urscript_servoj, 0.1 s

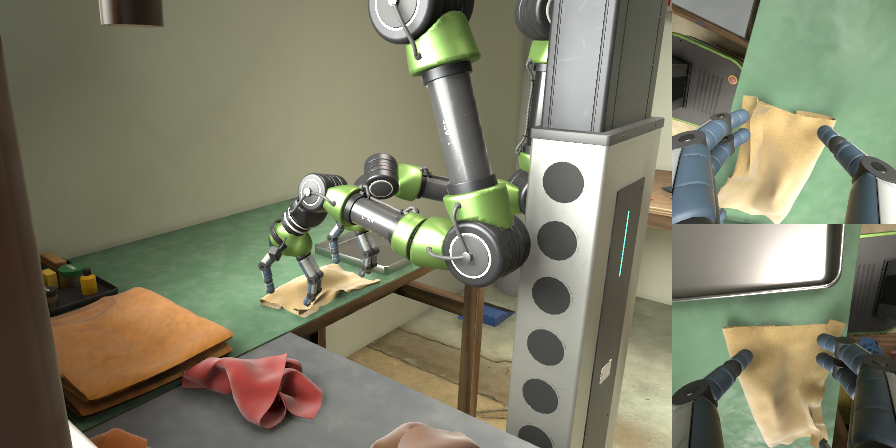R joints -50 -5 110 -32 -74 -132, 388 43 39, 7 0 -100, -100 -3 -7, 70, tips 0 -43 146, 12 44 146, -12 43 147. L joints 1 -27 127 -14 -59 -158, 371 246 40, 6 0 -100, 94 33 6, 74, tips 0 46 145, 12 -46 147, -12 -45 147. Torso joints 602. Base. Camera -468 974 534, 66 -68 -30, -72 -69 -1
servoj([-0.8687, -0.0949, 1.9213, -0.5648, -1.2993, -2.3042]) # right
rq_move(114) # right
set_thumb([0.000, -0.043, 0.146]) # right
set_index([0.012, 0.044, 0.146]) # right
set_middle([-0.012, 0.043, 0.147]) # right
servoj([0.0100, -0.4637, 2.2224, -0.2384, -1.0351, -2.7661]) # left
rq_move(105) # left
set_thumb([0.000, 0.046, 0.145]) # left
set_index([0.012, -0.046, 0.147]) # left
set_middle([-0.012, -0.045, 0.147]) # left
set_torso([0.602])
set_base([0.000, 0.000, 0.0000])

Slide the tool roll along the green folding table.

servoj([-0.8109, -0.0526, 1.8895, -0.5023, -1.2878, -2.3893]) # right
rq_move(105) # right
set_thumb([0.000, -0.046, 0.146]) # right
set_index([0.012, 0.045, 0.146]) # right
set_middle([-0.012, 0.045, 0.147]) # right
servoj([0.0439, -0.3933, 2.1912, -0.1772, -1.0869, -2.8568]) # left
rq_move(106) # left
set_middle([-0.012, -0.044, 0.147]) # left
set_base([0.000, 0.000, 0.0001])
